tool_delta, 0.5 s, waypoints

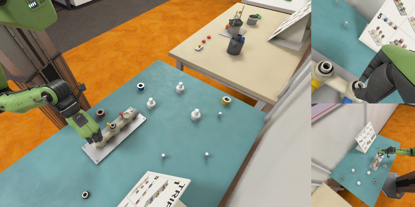R -248 568 301, 0 100 -2, 74 -1 -67, 4, tips 15 32 124, 16 58 125, 7 44 65, -10 42 58. Base. Camera 641, -3 77 63, 100 4 0

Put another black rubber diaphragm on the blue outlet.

R500500501500500500511t500493500i500510500m500499503r500499504 B500500500
